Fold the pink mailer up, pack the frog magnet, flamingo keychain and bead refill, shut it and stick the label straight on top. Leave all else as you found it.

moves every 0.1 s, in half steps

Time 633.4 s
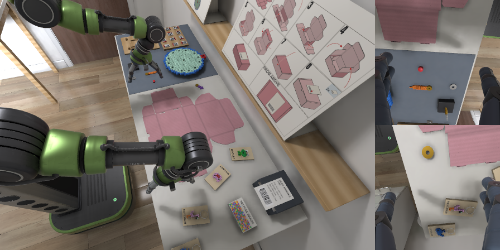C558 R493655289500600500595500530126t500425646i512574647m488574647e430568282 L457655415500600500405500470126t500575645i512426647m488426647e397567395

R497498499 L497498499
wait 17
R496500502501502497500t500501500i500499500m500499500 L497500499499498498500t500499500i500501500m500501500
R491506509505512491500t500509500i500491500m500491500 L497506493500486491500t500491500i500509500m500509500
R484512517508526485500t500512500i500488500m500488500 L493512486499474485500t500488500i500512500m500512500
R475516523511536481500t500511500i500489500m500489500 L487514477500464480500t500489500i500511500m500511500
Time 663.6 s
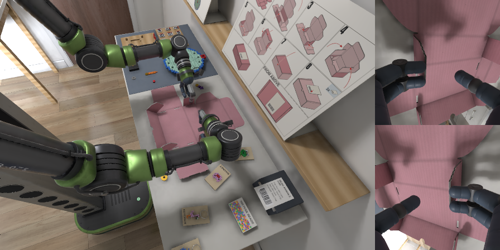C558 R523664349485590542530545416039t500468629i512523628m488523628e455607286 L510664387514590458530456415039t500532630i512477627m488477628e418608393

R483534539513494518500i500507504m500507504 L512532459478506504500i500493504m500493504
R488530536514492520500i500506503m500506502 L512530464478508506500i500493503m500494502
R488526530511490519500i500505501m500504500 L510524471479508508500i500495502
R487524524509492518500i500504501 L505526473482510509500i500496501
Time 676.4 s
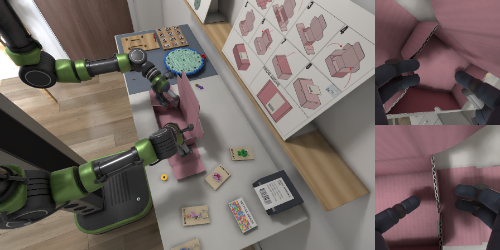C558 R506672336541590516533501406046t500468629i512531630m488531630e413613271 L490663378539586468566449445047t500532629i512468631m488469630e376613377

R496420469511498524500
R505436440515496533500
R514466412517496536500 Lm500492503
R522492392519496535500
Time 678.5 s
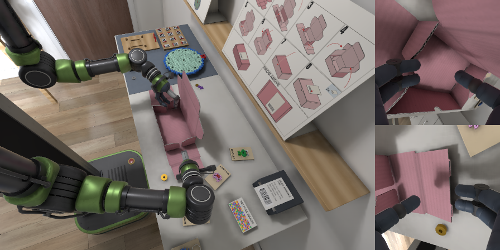C558 R510671306502593537530534411046t500468629i512531630m488531630e429613276 L490663378539586468567449445046t500532629i512469631m488469631e376613377

hold
hold
R499520503 Li500495503
R498536505
R496540511 Lm500491502
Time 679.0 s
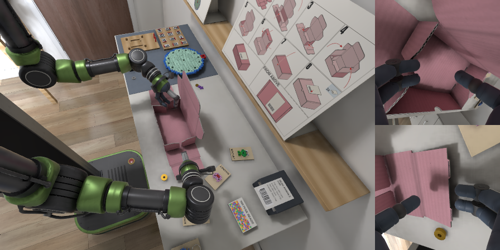C558 R510674307502593537530535411046t500468629i512531630m488531630e429613276 L490663378539586468566449445047t500532629i512469630m488469631e376613377

R495530513
R490516527
R486504540
R484490550501502497500 Lm500492502
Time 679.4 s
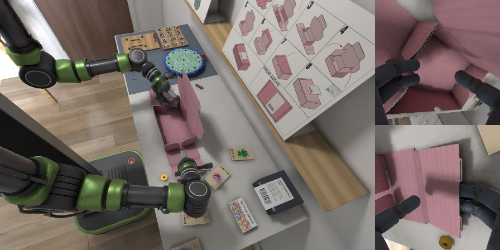C558 R508677311502593537530534411046t500468629i512531630m488531630e428613276 L490663378539586468566449445047t500532629i512469630m488469631e376613377

R482476551502502495500
R484452545503504492500
R486428540503502492500 Li500495504
R484416545502502495500
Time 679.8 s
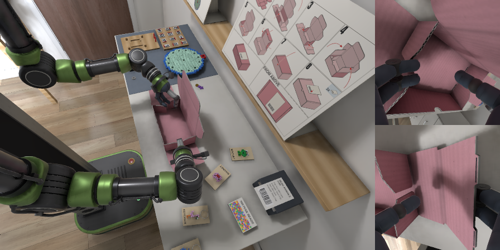C558 R506668319507592538530534411047t500468629i512532630m488531630e422613276 L490663378539586468566449445047t500532629i512469630m488469631e376613377

R480414556502502495500i500499500
R475424574502502495500
R470436587504502494500i500498500
R467454595504502494500
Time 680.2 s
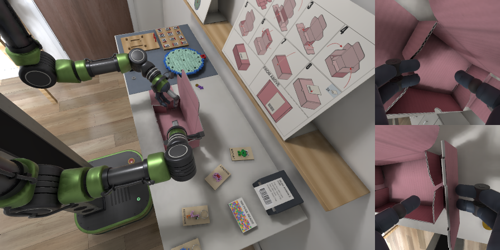C558 R501655332511592538530534411047t500468629i512531630m488533631e418613275 L490663378539586468566449445047t500532629i512469631m488469631e376613377

R468470591506504493500i500499500m500498500
R487476542513504494500
R506476484520504495500
R527472430522504496500m500498500
